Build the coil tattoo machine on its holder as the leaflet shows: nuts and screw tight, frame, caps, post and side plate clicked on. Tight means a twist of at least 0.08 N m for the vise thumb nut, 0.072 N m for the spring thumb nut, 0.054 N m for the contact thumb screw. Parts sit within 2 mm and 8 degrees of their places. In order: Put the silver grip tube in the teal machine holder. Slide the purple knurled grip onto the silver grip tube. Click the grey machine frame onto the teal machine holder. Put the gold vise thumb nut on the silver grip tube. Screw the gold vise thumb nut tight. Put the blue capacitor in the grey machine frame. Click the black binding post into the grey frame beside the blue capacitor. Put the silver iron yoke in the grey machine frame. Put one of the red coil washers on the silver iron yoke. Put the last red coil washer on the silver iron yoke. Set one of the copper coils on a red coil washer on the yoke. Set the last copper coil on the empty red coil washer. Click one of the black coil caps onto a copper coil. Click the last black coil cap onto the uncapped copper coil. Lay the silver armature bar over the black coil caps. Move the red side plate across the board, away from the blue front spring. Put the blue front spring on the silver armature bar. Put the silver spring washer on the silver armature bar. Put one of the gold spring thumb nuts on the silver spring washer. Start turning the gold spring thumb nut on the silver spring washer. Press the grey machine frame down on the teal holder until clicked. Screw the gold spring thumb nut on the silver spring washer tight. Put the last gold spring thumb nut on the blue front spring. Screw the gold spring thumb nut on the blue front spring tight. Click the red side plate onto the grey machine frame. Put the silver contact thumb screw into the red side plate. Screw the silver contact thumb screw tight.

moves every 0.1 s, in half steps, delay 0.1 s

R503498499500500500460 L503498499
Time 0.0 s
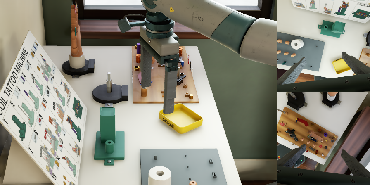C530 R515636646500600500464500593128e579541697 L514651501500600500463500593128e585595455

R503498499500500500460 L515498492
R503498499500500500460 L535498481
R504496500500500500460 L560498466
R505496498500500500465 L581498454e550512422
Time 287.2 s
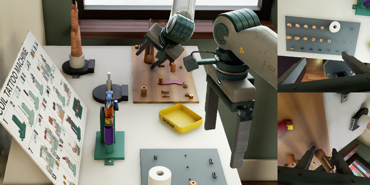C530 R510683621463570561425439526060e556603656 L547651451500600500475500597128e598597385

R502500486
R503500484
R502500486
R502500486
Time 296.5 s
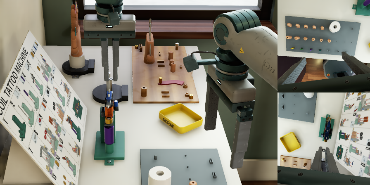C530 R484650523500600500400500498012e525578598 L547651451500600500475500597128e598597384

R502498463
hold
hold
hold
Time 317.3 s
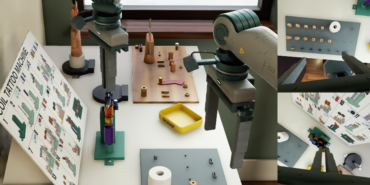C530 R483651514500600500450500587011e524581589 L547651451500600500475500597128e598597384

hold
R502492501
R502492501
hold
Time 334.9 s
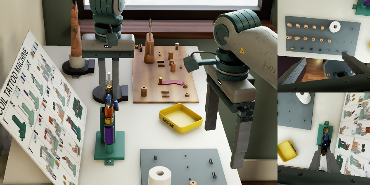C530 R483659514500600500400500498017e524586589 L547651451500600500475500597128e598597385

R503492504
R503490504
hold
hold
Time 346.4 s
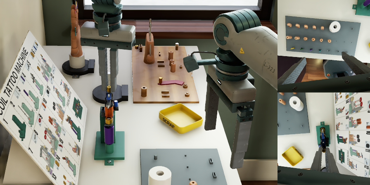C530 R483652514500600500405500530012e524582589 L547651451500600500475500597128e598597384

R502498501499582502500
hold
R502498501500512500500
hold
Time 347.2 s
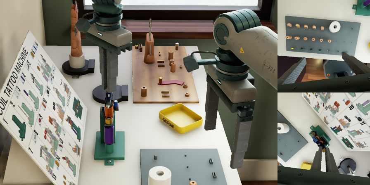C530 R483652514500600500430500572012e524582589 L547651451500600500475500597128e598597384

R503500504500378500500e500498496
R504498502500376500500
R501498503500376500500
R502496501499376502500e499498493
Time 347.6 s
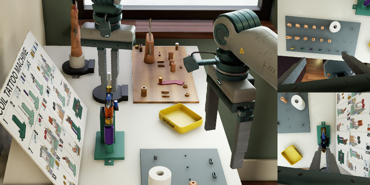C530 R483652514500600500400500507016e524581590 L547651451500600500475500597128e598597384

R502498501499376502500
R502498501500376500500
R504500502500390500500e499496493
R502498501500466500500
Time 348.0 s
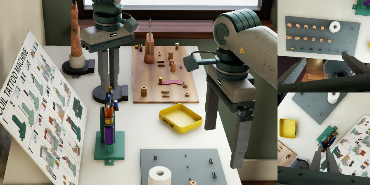C530 R483652514500600500424500436016e524581589 L547651451500600500475500597128e598597384

R501496503500550500494
R501496503500610500500
R501498503500630500500e502506496
R501498503499634502500
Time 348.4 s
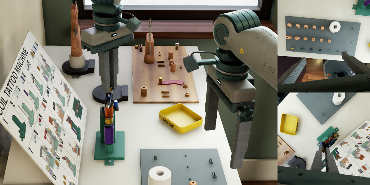C530 R483652514501600500418500442012e524581589 L547651451500600500475500597128e598597384

R501498503500636500500
R503498504500636500500e499506493
R504498502500636500500
R504498502500636500500
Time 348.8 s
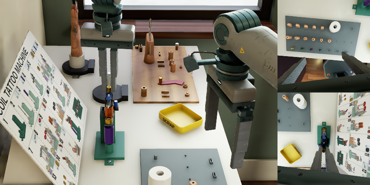C530 R483652514500600500402500522012e524582590 L547651451500600500475500597128e598597384

R504498502500620500500e498500490
R504498502500542500500
R504498502500454500505
R504496502500392500500
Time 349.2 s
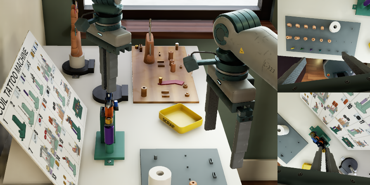C530 R483652514500600500437500578012e524582590 L547651451500600500475500597128e598597384

R504498502500370500500
R501498503500366500500e500498491
R501498503500364500500
R502498501500364500500
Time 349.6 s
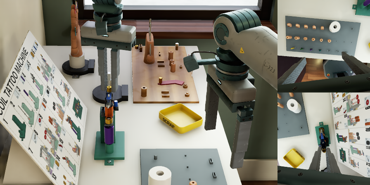C530 R483652514500600500402500517017e524582590 L547650451500600500475500597128e598597384

R504500502500364500500e499494493
R502498501500364500500
R502496501499380502500
R502496501499454502500
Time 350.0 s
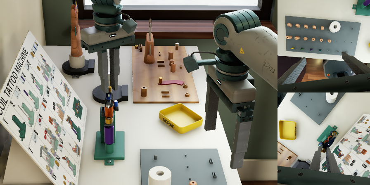C530 R483652514501600500421500438017e524580589 L547651451500600500475500597128e598597384

R501498503500538500493
R501498503500598500500e501506494
R502498501500620500500
R502498501500624500500e501502494
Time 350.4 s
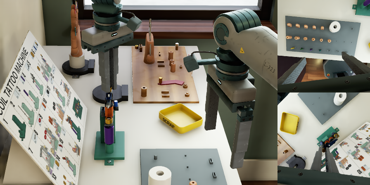C530 R483652514500600500421500439012e524581590 L547650451500600500475500597128e598597384

R502498501500624500500
R504498502500624500500
R504498502500624500500e499504493
R504498502500624500500
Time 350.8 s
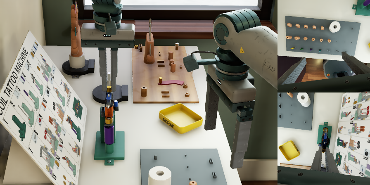C530 R483652514500600500401500511012e524582590 L547651451500600500475500597128e598597384

R504498502500616500500
R504498502500582500500
hold
hold
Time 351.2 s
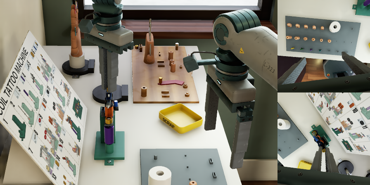C530 R483652514500600500430500572012e524582590 L547651451500600500475500597128e598597384

hold
hold
R502498501500458500505
R502498501500416500500e499492493
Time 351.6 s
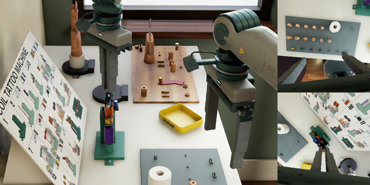C530 R483652514500600500434500576012e524582590 L547651451500600500475500597128e598597384

R501498503500386500500
R501498503500378500500
R502498501500376500500
R502498501500376500500
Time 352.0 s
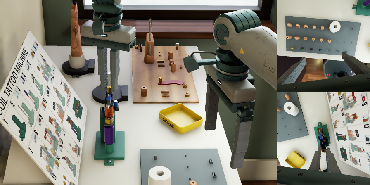C530 R483652514500600500403500526017e524581590 L547651451500600500475500597128e598597384

R504498502500376500500e501498494
R504498502500376500500
R504498502500376500500
R501500503500390500500
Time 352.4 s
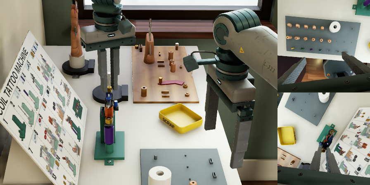C530 R483652514500600500412500452017e524581589 L547650451500600500475500597128e598596384

R501498503500464500500e499500493
R501498503500548500493
R502496501499608502500e498498495
R502496501499630502500
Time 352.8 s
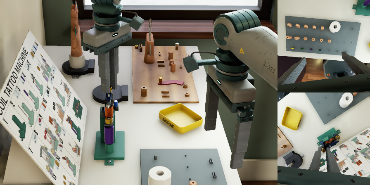C530 R483652514501600500431501428017e524581589 L547651451500600500475500597128e598597384

R504496502500636500500
R502496501500636500500
R502496501500636500500e501502494
R502496501500636500500
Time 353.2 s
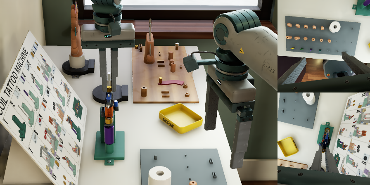C530 R483652514500600500400500501012e524582590 L547651451500600500475500597128e598597384

R502496501500636500500
R502496501500620500500
R502496501500542500500
R502496501500454500505e501498494
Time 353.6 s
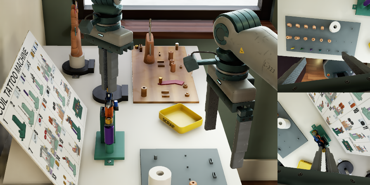C530 R483652514500600500432500573012e524582589 L547651451500600500475500597128e598597384

R502496501500392500500
R504498502500370500500
R503500504500366500500e500498496
R503498504500366500500
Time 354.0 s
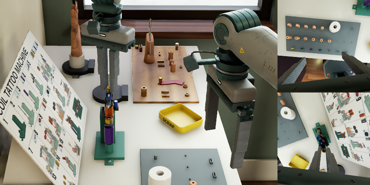C530 R483652514500600500407500537017e524582589 L547651451500600500475500597128e598597384

R501498503500364500500
R504498502498364499500e500498496
R502498501498364499500
R502498501500380500500
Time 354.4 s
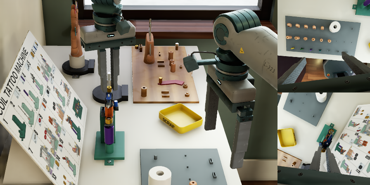C530 R483652514500600500410501456017e524581589 L547651451500600500475500597128e598597384

R502498501499454502500
R502498501499538502493e500502496
R501498503500598500500
R502498501500618500500e501502494
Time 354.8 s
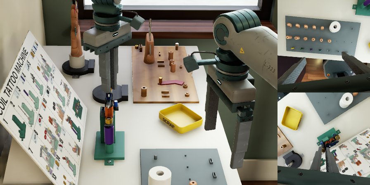C530 R483652514500600500432500427012e524581590 L547651451500600500475500597128e598597384

R504498502500624500500
R504498502500624500500
R502498501500624500500e499500493
R502498501500624500500
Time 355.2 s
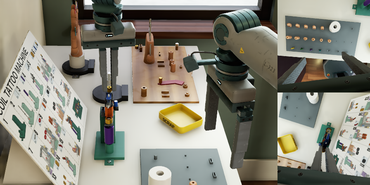C530 R483652514500600500400500492012e524581590 L547651451500600500475500597128e598597384

R502498501500624500500
R502498501500618500500
R502498501500582500500
hold
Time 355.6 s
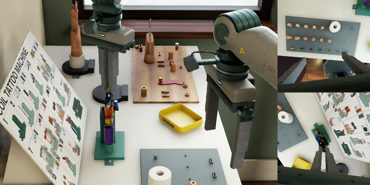C530 R483652514500600500422500563012e524582589 L547651451500600500475500597128e598597384

hold
hold
hold
R502498501500458500505
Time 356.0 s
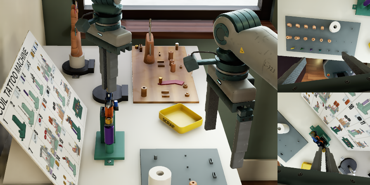C530 R483652514500600500434500575012e524582589 L547651451500600500475500597128e598597384

R502498501500416500500e499494493
R502498501500386500500
R501498503500378500500
R504498502498376499500
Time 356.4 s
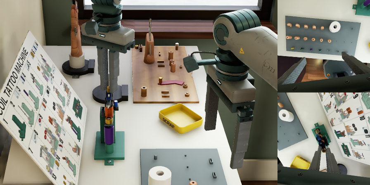C530 R483652514500600500410500544017e524581589 L547651451500600500475500597128e598597384

R504498502498376499500e500498496
R504498502500376500500
R501498503499376502500
R502498501499376502500
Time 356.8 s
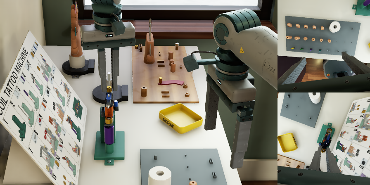C530 R483652514501600500405501469017e524581589 L547650451500600500475500597128e598597384

R502498501500390500500e502500496
R502498501500464500500
R502498501500550500493
R504498502500610500500e500500496
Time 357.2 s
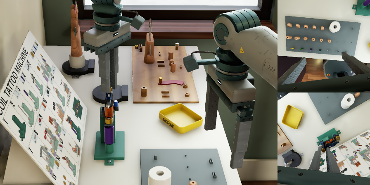C530 R483652514500600500440500420017e524581589 L547650451500600500475500597128e598597384

R504498502500630500500
R501498503500634500500
R501498503500636500500
R501498503500636500500e502506496
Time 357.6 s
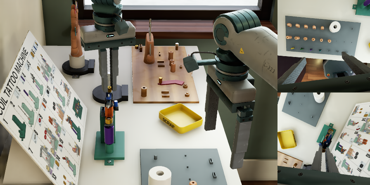C530 R483652514500600500402500480012e524581589 L547651451500600500475500597128e598597384

R504498502500636500500
R504498502500636500500
R504498502500620500500e499502493
R504498502500542500500
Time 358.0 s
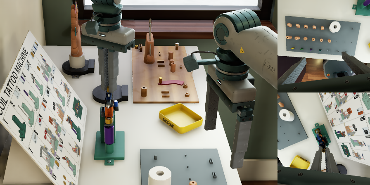C530 R483652514500600500420500560012e524582590 L547651451500600500475500597128e598597384

R504498502500454500505
R504498502500392500500
R501496503500370500500
R501498503500366500500e501498494
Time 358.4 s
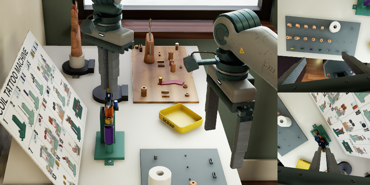C530 R483652514500600500417500555017e524582590 L547651451500600500475500597128e598597384

R502498501500364500500
R502498501500364500500
R502498501500364500500e501498494
R502498501499364502500
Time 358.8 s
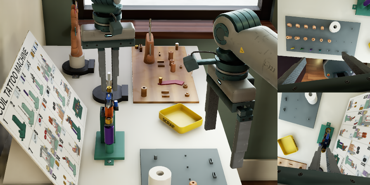C530 R483652514501600500403501475017e524581589 L547651451500600500475500597128e598597384

R502498501499380502500
R504498502500454500500e500498496
R501498503500538500493
R501496503500598500500
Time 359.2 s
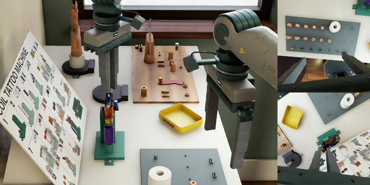C530 R483652514500600500440500420017e524581589 L547651451500600500475500597128e598597384

R501496503500620500500e500500496
R504496502500624500500
R504496502500624500500
R502496501500624500500
